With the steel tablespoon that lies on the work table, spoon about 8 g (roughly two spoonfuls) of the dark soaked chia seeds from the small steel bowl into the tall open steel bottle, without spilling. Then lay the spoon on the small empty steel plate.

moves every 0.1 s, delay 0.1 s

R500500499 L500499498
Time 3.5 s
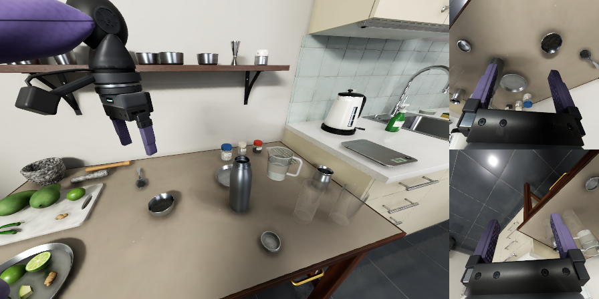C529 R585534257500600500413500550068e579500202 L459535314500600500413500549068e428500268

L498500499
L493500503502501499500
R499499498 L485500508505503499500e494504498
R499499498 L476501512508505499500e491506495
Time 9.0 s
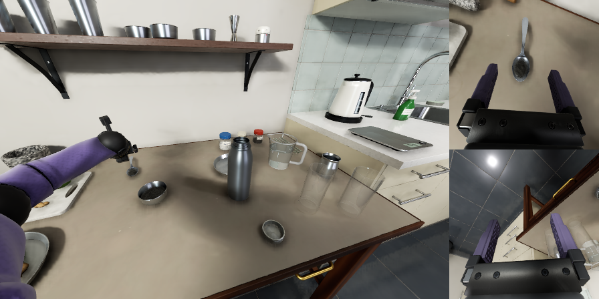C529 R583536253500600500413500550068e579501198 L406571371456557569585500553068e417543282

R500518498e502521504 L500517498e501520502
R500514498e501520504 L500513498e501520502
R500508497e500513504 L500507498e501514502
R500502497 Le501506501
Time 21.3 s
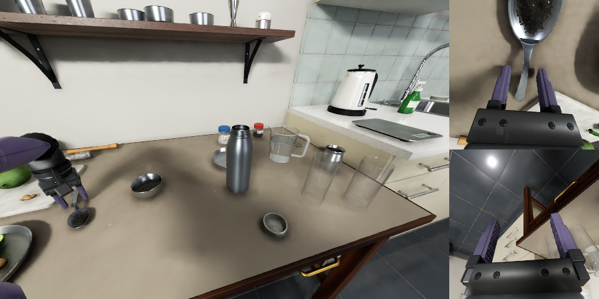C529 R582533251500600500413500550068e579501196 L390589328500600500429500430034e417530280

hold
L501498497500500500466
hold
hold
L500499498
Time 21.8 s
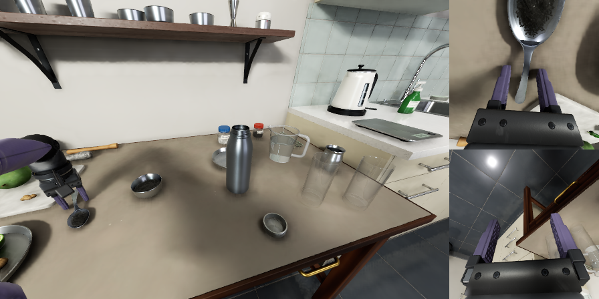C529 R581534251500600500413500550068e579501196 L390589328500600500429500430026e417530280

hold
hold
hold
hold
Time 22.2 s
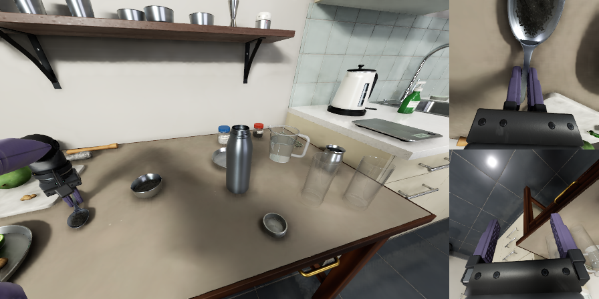C529 R581534251500600500413500550068e579501196 L390589328500600500429500430008e417530280

L505490496
L510482493
L520482487
L528487482e504465483
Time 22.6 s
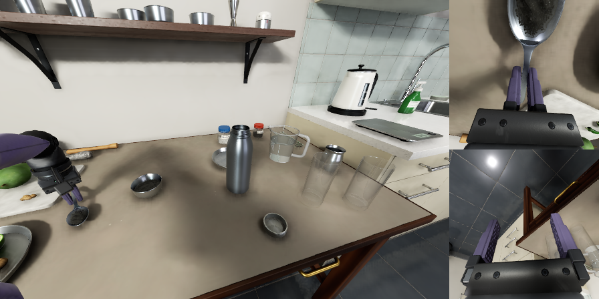C529 R582533251500600500413500550068e579501196 L392585327500600500429500430008e417526278

L526492482
L520495486500498499500
L511497492500489499500
L504498497499478500500
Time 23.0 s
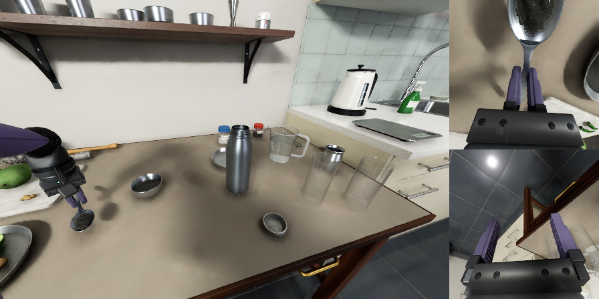C529 R581534251500600500413500550068e579501196 L402582321500600501430500428008e419513271

L501499499499465500500
L500499499500455500500e501500502
L500498498501451500500e499501500
L501499498501450500500e500501501
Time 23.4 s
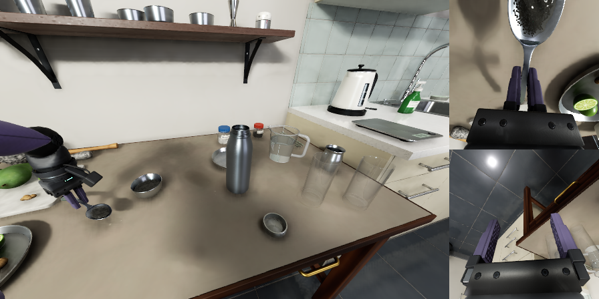C529 R581534251500600500413500550068e579501196 L403582320500600500474499403008e420511271

L501499499500449500500e499503501
L500499499500449500500e499502501
L500499498500450500500
L500499498500450500500e501500502
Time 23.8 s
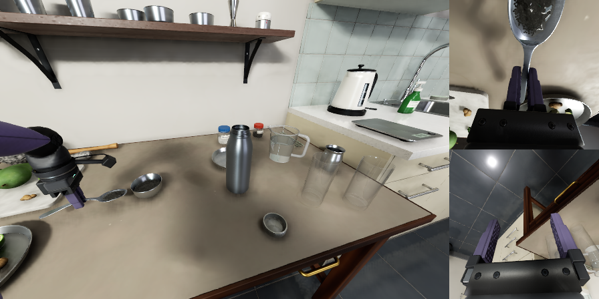C529 R581534251500600500413500550068e579501196 L403581320500600500550500413008e420512271

L501499499500450500500
L501499499501451500500
L500498499501460500500
L500499498500472500500
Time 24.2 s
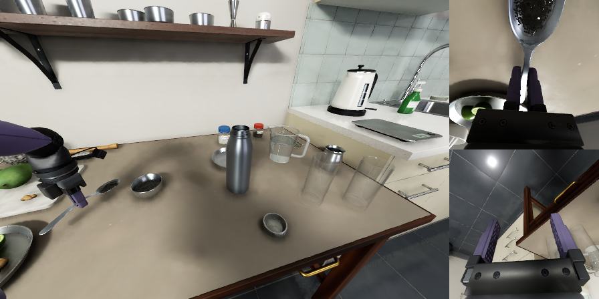C529 R581534251500600500413500550068e579501196 L403582320500600500596500473008e421510272

L500505498500485500500
L500510498
L500511499
L501510499500500500500
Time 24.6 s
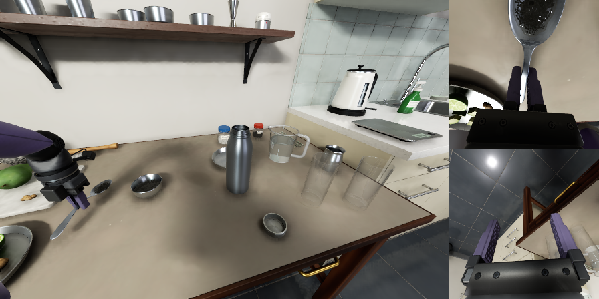C529 R581534251500600500413500550068e579501196 L403584320500600500600500500008e422511274

L501509499
L500508498500500500520
hold
hold
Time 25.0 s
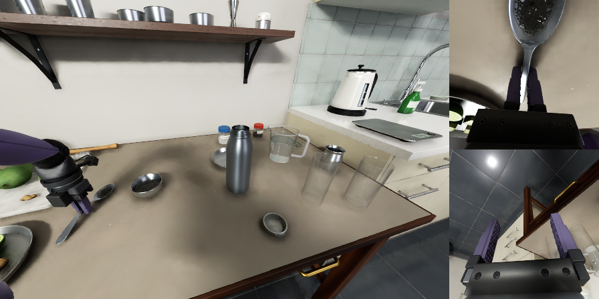C529 R581534251500600500413500550068e579501196 L403589320500600500600500500018e421513275

hold
L501499499502500500500
L501499500508500500500
L500498500514500500500
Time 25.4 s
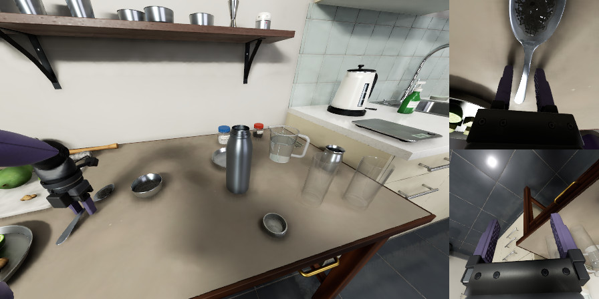C529 R581534251500600500413500550068e579501196 L403589320500600501600500500028e421513274

L500497500517500500500
L500497501517500500500
L500498501517500500500
L501498501517500500500
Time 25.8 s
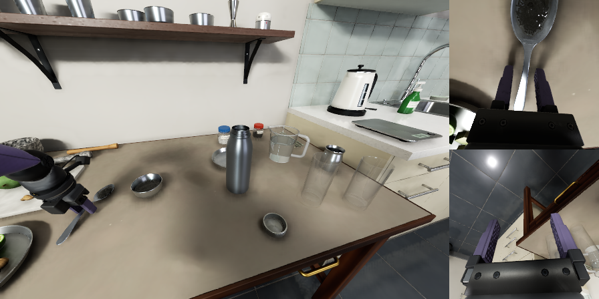C529 R581534251500600500413500550068e579501196 L403589321500597525600500500028e419509267

L500497501518500500500
L500498501518500500500
L500498501517500500500
L500498501517500500500
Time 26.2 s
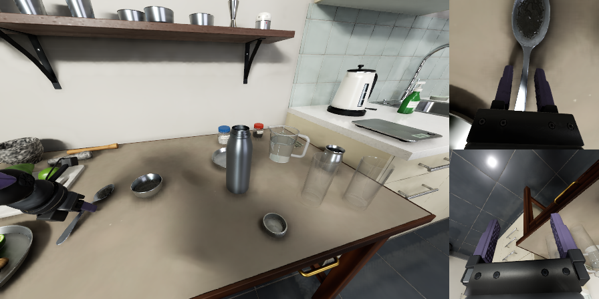C529 R581534251500600500413500550068e579501197 L403588322500585553600500500028e414511255

L500498500517500500500
L500497500517500499500
L500497500517500499500
L499498500518500500500
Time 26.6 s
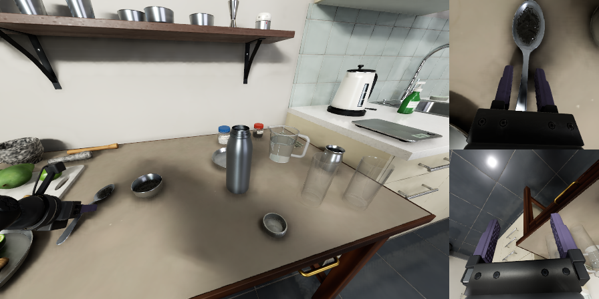C529 R581534251500600500413500550068e579501197 L403587323500570571600500500028e410517247

L499498501518500500500
L500498501516500500500
L501499500509500500500
L501499499503500500500
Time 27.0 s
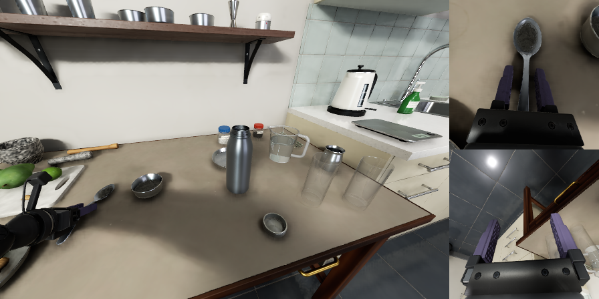C529 R582534251500600500413500550068e579501197 L403587324500549587600500500028e406533236

hold
L500499499500500500472
hold
hold
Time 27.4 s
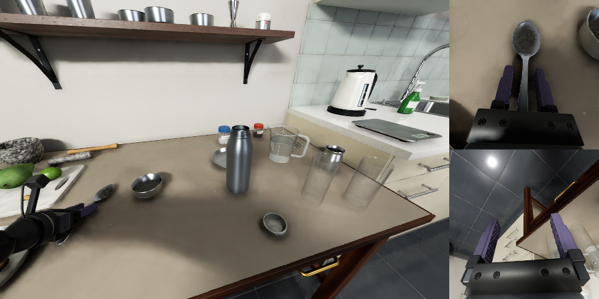C529 R582534251500600500413500550068e579501197 L403587324500547588600500500023e406535235

hold
hold
hold
hold
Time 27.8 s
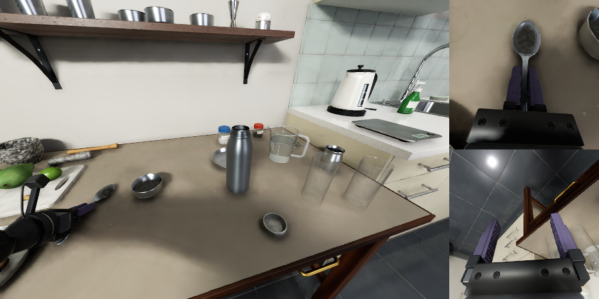C529 R582534251500600500413500550068e579501197 L403587324500547588600500500009e406535235

hold
L500491498
L501483499
L501479499500503500500
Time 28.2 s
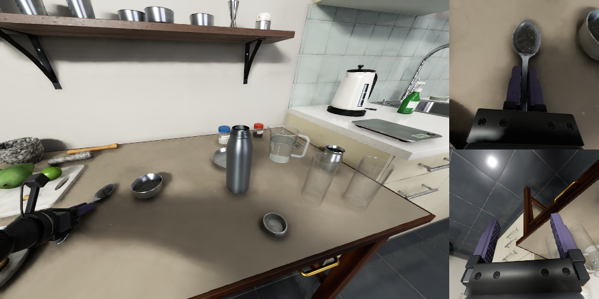C529 R582534251500600500413500550068e579501197 L403586324500547588600500500009e406533234

L502477499501506500500
L505479500501511500500
L508483502500516500500
L510485502500518500500
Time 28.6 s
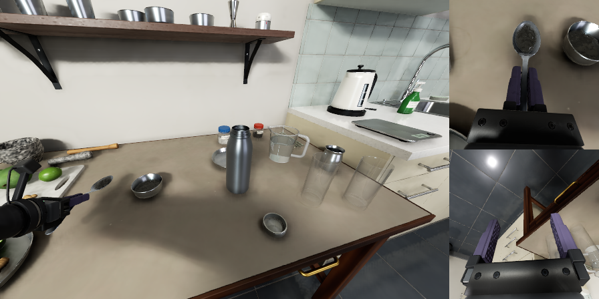C529 R582534251500600500413500550068e579501197 L405577324509548588600500490009e407533231

L512487502501518500500
L514488503501518500500
L515489504500518500500
L516491505500518500500
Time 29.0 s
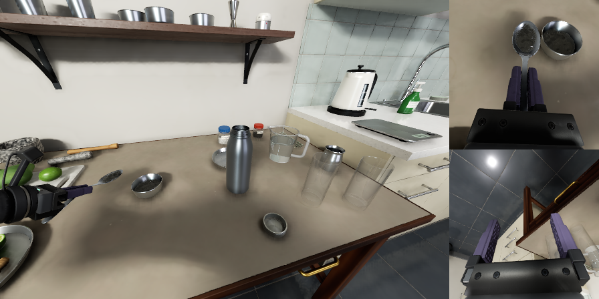C529 R582534251500600500413500550068e579501197 L410571326533547582593500463009e406543232

L517492505500518499500
L517493505500518500500
L516495506500517500500
L515496507500517500500
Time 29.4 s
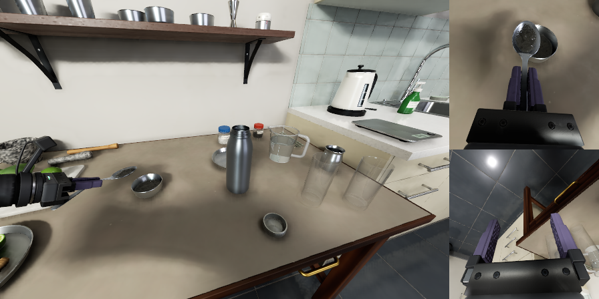C529 R582534251500600500413500550068e579501197 L417568329554548569579500438009e405545241

L515496507501518500500
L514497507500518500500
L511498506500516500500
L506498503500509500500
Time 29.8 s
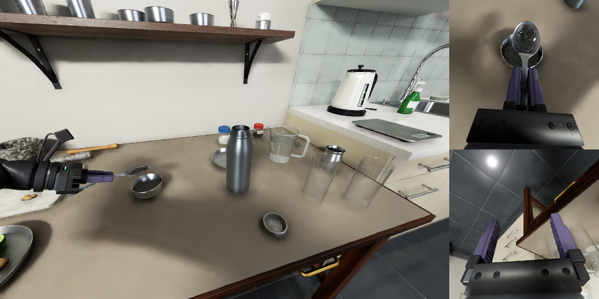C529 R582534251500600500413500550068e579501197 L424567333573548549556499417009e406545257

L502499500
hold
hold
L501499499
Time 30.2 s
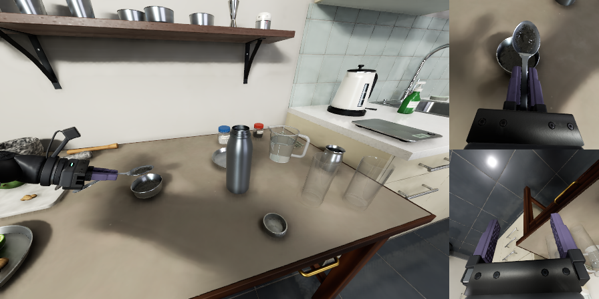C529 R582534251500600500413500550068e579501196 L425567333575548546552499415009e406545258

hold
L500499499500501500500
L499503497499501504500
L497508496496500508500
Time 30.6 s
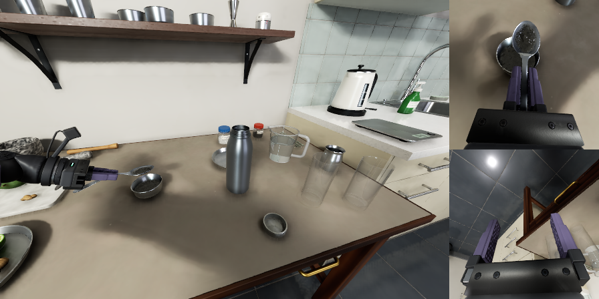C529 R582534251500600500413500550068e579501196 L425567333575548545552499414009e406545258

L497510496494500511500
L497510497493501514500
L498506498492500515500
L500502498491500515500
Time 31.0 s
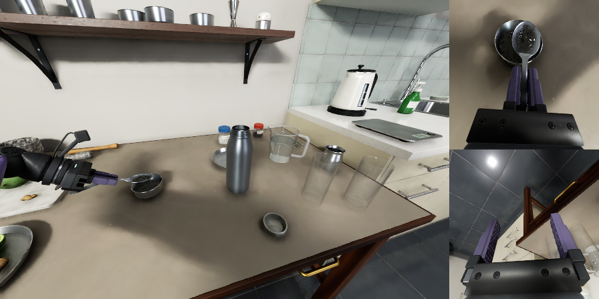C529 R582534251500600500413500550068e579501196 L423571332566563540551501414009e406543259

L501501499491500515500
L502500500491500515500
L504499500491500515500
L505499501492500515500
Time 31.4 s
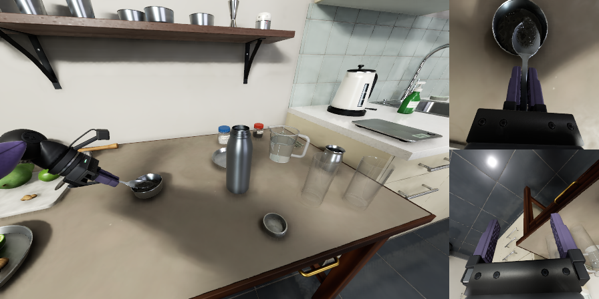C529 R582534251500600500413500550068e579501196 L424572332547584528551500414009e408539264

L506501502495500510500
L507505502
L505508501503500495500
L501510501507500488500
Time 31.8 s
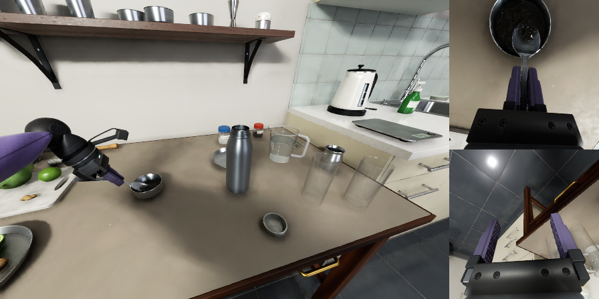C529 R581534251500600500413500550068e579501196 L426574334536591522551500414009e409538267

L500510501508500486500
L502508502508500488500
L503507502508500488500
L502507500508500487500
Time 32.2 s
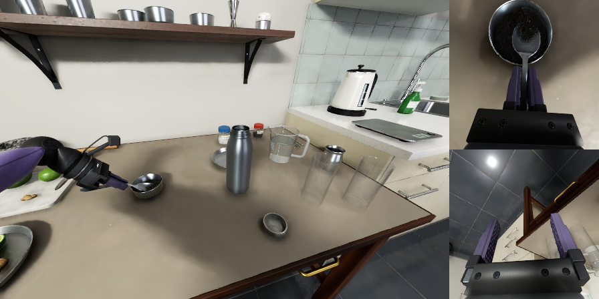C529 R581534251500600500413500550068e579501196 L427578335553579532551501414009e408540264

L499504498508500486500
L496500496508500486500
Re499499502 L495498495509500485500e499514496
L495498496509500485500e501518498
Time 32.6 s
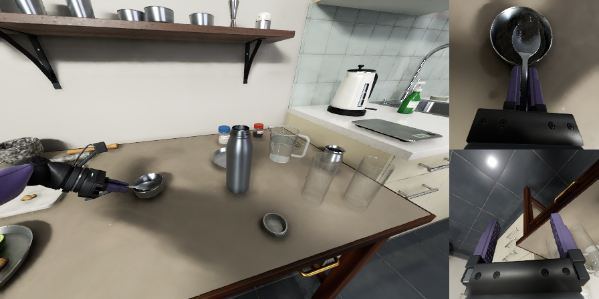C529 R582534251500600500413500550068e579501196 L426581335568562540551500414009e407542261

L496496496508500486500e501517500
L497492496507500488500e501513499
L502483498504500493500e501510498
L507473500e500505498
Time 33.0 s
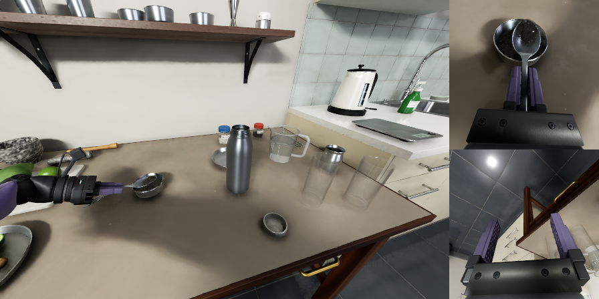C529 R582533251500600500413500550068e579501196 L424578333579540547551500414009e407549259

L513464502e500500499
L518457504e500496503
L522454506500500501500
L526456507
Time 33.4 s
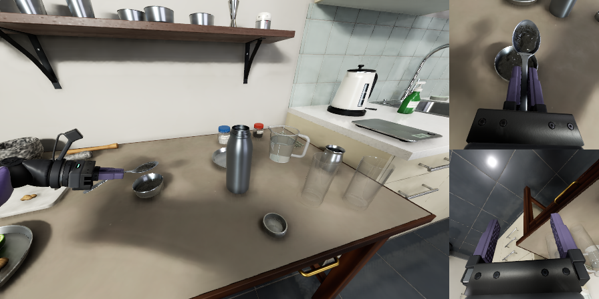C529 R582534251500600500413500550068e579501196 L431561335579539547551500414009e407549259

L529458507500500500500
L531459508500500500500
L534461509500500501500
L537464510500500501500
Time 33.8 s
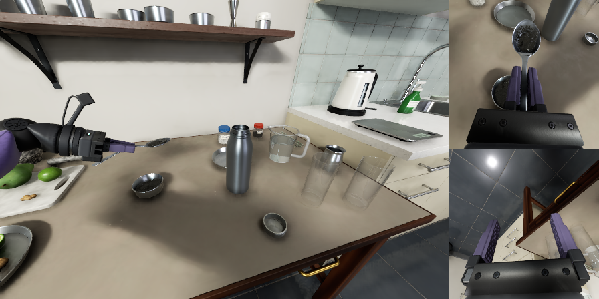C529 R581534251500600500413500550068e579501196 L442545339578541547551500414009e408545264

L539467511500500501500
L540470512499500501500
L542473512
L544476512500500501500
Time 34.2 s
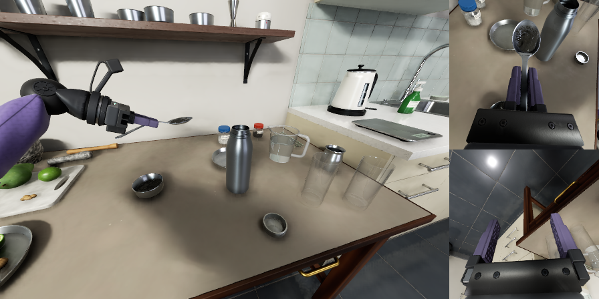C529 R581534251500600500413500550068e579501196 L459531345577544546551500414009e413539275

L544481512500500501500
L544485513500500501500
L538490511499500501500
L530494508499500501500
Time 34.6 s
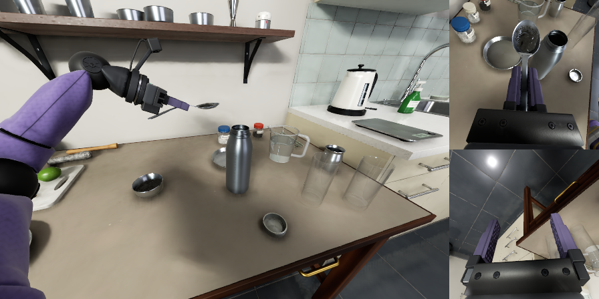C529 R581534251500600500413500550068e578501196 L478522351577546545551500414009e423533287

L517497504
hold
hold
hold
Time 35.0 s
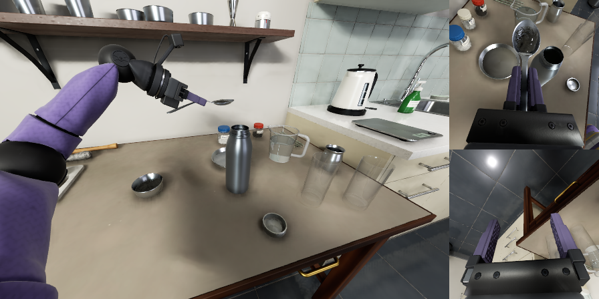C529 R581534251500600500413500550068e578501196 L486521354576547545551500414009e429531292

hold
hold
hold
L503504489501501501500
